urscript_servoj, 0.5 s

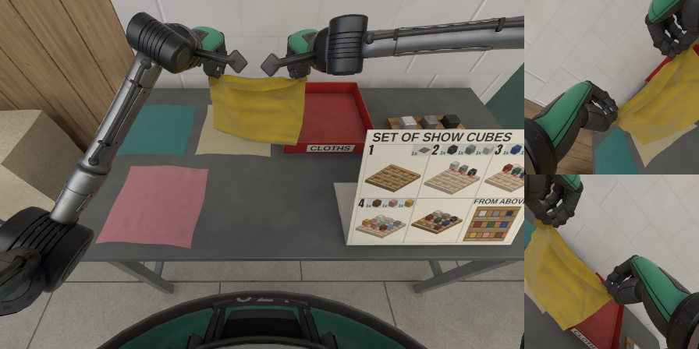R joints 104 40 -114 107 34 -52 80, 578 -78 302, 37 -2 -93, 90 25 35, 0, tips 15 49 121, 22 54 125, 4 54 125, -12 50 122, -28 52 109. L joints 35 20 -29 108 12 -74 20, 579 99 306, 37 1 -93, -90 25 -36, 0, tips 15 -45 122, 21 -56 125, 5 -54 124, -12 -51 122, -27 -53 109. Torso joints 391. Base. Head 0 54. Camera 80 -1 620, 58 0 -82, 0 -100 0
servoj([1.8224, 0.6898, -1.9837, 1.8663, 0.5872, -0.8993, 1.3880]) # right
rq_move(255) # right
set_thumb([0.015, 0.049, 0.121]) # right
set_index([0.022, 0.054, 0.125]) # right
set_middle([0.004, 0.054, 0.125]) # right
set_ring([-0.012, 0.050, 0.122]) # right
set_little([-0.028, 0.052, 0.109]) # right
servoj([0.6082, 0.3512, -0.4989, 1.8913, 0.2077, -1.2837, 0.3443]) # left
rq_move(255) # left
set_thumb([0.015, -0.045, 0.122]) # left
set_index([0.021, -0.056, 0.125]) # left
set_middle([0.005, -0.054, 0.124]) # left
set_ring([-0.012, -0.051, 0.122]) # left
set_little([-0.027, -0.053, 0.109]) # left
set_torso([0.391])
set_base([0.000, 0.000, 0.0000])
set_head([-0.0007, 0.9416])

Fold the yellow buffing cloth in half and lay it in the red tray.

set_thumb([0.018, 0.065, 0.112]) # right
set_index([0.020, 0.041, 0.119]) # right
set_middle([0.004, 0.048, 0.122]) # right
set_little([-0.028, 0.053, 0.109]) # right
set_thumb([0.018, -0.063, 0.112]) # left
set_index([0.020, -0.042, 0.119]) # left
set_middle([0.005, -0.048, 0.122]) # left
set_little([-0.028, -0.053, 0.109]) # left
set_base([0.000, 0.000, 0.0001])
set_head([-0.0036, 0.9403])
